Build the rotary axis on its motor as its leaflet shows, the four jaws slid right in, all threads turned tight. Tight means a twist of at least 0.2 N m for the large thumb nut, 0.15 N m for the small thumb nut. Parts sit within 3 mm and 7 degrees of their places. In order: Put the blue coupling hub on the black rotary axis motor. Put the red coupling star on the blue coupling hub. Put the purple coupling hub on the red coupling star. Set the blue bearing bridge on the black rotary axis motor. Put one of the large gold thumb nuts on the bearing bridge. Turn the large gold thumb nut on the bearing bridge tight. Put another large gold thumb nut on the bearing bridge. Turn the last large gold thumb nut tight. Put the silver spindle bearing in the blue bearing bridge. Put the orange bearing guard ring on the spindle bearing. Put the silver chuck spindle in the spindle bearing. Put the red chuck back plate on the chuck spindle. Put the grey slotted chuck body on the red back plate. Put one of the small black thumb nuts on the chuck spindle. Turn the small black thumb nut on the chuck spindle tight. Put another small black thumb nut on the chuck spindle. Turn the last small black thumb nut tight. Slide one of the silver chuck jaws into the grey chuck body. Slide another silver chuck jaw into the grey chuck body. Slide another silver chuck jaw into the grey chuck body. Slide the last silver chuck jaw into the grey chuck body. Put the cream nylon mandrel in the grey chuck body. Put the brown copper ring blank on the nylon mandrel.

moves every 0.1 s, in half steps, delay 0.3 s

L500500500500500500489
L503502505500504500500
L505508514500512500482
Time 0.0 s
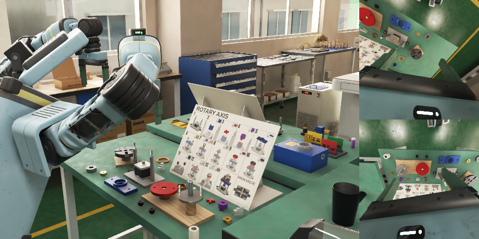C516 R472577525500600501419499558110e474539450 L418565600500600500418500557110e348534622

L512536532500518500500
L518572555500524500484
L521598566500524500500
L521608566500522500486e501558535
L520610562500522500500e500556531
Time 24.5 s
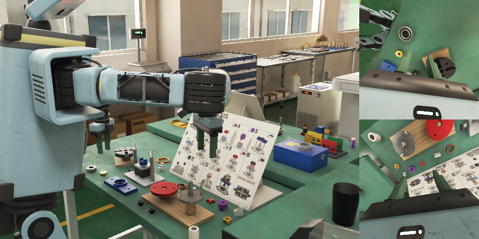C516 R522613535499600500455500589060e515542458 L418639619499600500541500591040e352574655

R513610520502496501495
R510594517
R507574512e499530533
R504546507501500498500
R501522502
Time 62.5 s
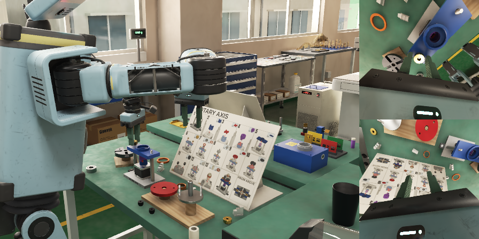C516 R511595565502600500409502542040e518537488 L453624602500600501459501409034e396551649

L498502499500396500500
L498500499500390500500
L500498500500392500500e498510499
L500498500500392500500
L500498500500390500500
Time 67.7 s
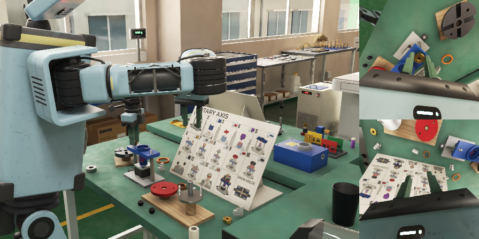C516 R511596565502600500409502542040e518537488 L453624602500600501551499586026e392564648

L499502502499610502500
L499502502499608502500e507478504
L499502502500608500500
L499502502500608500500
L499502502500610500500
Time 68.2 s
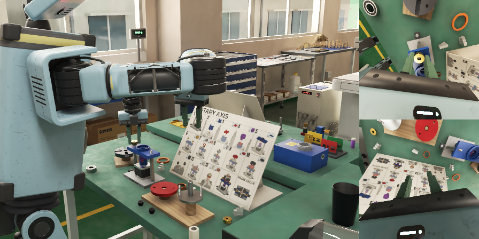C516 R511596565502600500409502542040e518537488 L453624602500600501599500513026e393560649

L499502502500610500500
L499502502500608500500e504480499
L499502502500608500500
L499502502500610500500
L499502502500610500500
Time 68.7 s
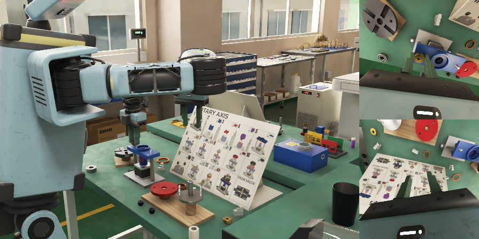C516 R511596565502600500409502542040e518537488 L453624602500600501556501417026e395554649

L499502502500602500500
L499502502500564500500
hold
hold
hold
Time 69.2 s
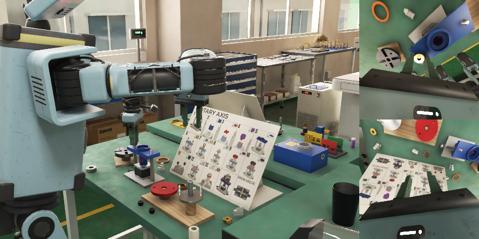C516 R511596565502600500409502542040e518537488 L453624602500600501465501407026e396552649

L500500500500500500500
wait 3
L500500500500500500510
L500500500500500500507
hold
hold
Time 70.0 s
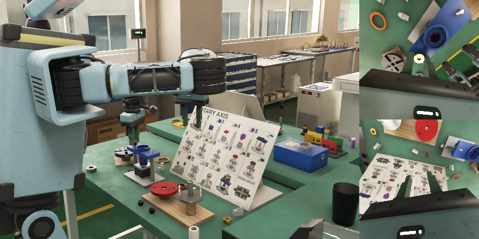C516 R511596565502600500409502542040e518537488 L453624602500600501461501408028e396552649

L500500500500482500500
L499502502500442500500
L499502502500406500500
L500502500500392500500
L500500500500392500500e498510499
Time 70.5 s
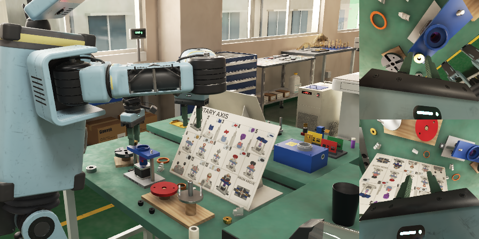C516 R511595565502600500409502542040e518537488 L453624602500600501470501404033e395553649

L500500500500392500500
L500500500502392501500
L501500498502392501500
L501500498500392500500
L500500500500390500500
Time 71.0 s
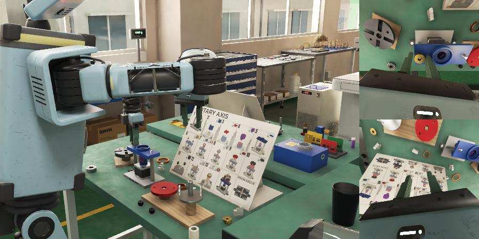C516 R511596565502600500409502542040e518537488 L453624602500600501555501417033e394555649

L499500502500390500500e496514499
L500500500501392498500
L500500500502392501500
L501500498500392500500
L501502498500392500500
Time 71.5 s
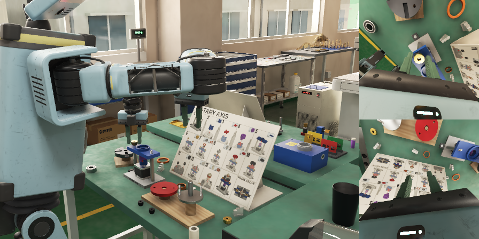C516 R511596565502600500409502542040e518537488 L453624602499600501600501503033e393560649

L500502500500392500500e495516496
L500500500500390500500
L500500500500390500500
L500500500500392500500
L500500500502392501500
